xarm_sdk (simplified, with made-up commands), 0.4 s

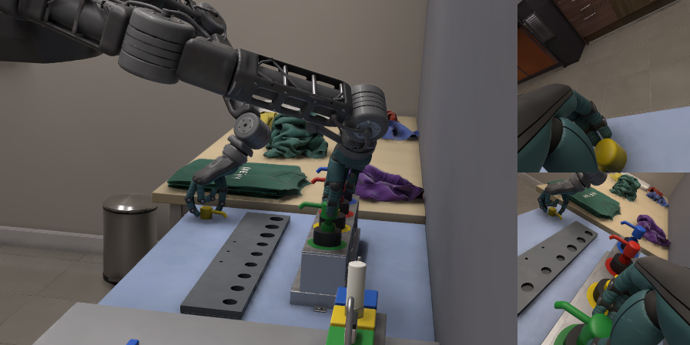R 602 -130 175, -16 0 -99, -8 100 1, 20, tips 16 27 124, 24 63 125, 6 62 125, -10 43 55. L 266 287 22, 0 -1 -100, 87 50 0, 40, tips 15 -20 124, 23 -75 125, 6 -75 125, -10 -40 66. Base. Camera 712 -1510 559, -17 96 -23, 98 19 4
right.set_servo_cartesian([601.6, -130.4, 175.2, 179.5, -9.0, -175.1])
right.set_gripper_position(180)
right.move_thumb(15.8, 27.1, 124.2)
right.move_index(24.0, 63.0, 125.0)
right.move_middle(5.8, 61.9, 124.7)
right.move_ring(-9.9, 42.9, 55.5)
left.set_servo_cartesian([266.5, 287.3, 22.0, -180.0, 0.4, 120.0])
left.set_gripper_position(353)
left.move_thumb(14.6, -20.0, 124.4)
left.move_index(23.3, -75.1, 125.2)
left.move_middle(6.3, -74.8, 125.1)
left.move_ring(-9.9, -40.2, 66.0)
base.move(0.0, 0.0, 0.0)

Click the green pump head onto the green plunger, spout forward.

right.set_servo_cartesian([596.6, -131.9, 161.5, 180.0, -9.3, -175.2])
right.set_gripper_position(51)
right.move_thumb(18.9, 62.3, 109.7)
right.move_index(21.0, 45.1, 118.7)
right.move_middle(5.0, 44.8, 116.9)
right.move_ring(-9.9, 42.9, 55.4)
left.set_servo_cartesian([262.9, 289.0, 22.2, -179.9, 0.3, 120.0])
left.set_gripper_position(376)
left.move_thumb(14.4, -18.1, 124.6)
left.move_index(23.4, -76.0, 125.2)
left.move_middle(6.3, -75.7, 125.2)
left.move_ring(-9.8, -40.2, 66.3)
base.move(0.0, -0.1, 0.0)
